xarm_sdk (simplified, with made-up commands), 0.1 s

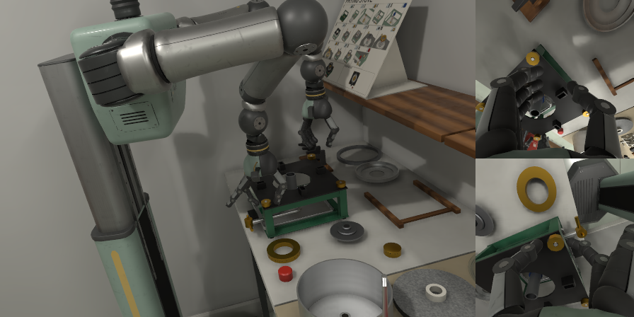R 308 -21 924, 0 0 -100, -100 10 0, 39, tips 0 -29 145, 23 101 131, 0 28 146, -23 97 134. L 502 203 982, 1 0 -100, 85 -53 0, 37, tips 0 28 145, 23 -26 147, 0 -26 146, -23 -26 146. Base. Camera 339 -950 1448, -9 92 -38, 99 2 -17
right.set_servo_cartesian([307.9, -20.8, 924.2, -180.0, 0.0, -95.6])
right.set_gripper_position(261)
right.move_thumb(0.0, -28.9, 144.9)
right.move_index(23.0, 101.2, 130.5)
right.move_middle(0.0, 27.5, 146.3)
right.move_ring(-23.0, 96.9, 134.1)
left.set_servo_cartesian([501.6, 203.0, 982.4, 179.8, -0.3, 58.0])
left.set_gripper_position(250)
left.move_thumb(0.0, 28.5, 145.2)
left.move_index(23.0, -26.2, 146.8)
left.move_middle(0.0, -26.3, 146.5)
left.move_ring(-23.0, -25.8, 146.3)
base.move(0.0, 0.0, 0.0)

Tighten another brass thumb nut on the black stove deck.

right.set_servo_cartesian([308.1, -20.9, 937.6, -180.0, 0.0, -95.6])
right.set_gripper_position(263)
right.move_thumb(0.0, -29.9, 144.8)
right.move_index(23.0, 103.0, 128.7)
right.move_middle(0.0, 27.3, 146.3)
right.move_ring(-23.0, 102.5, 129.0)
left.set_gripper_position(251)
left.move_thumb(0.0, 28.8, 144.7)
left.move_index(23.0, -26.5, 146.8)
left.move_middle(0.0, -26.4, 146.4)
left.move_ring(-23.0, -26.1, 146.3)
base.move(0.2, 0.0, 0.0)
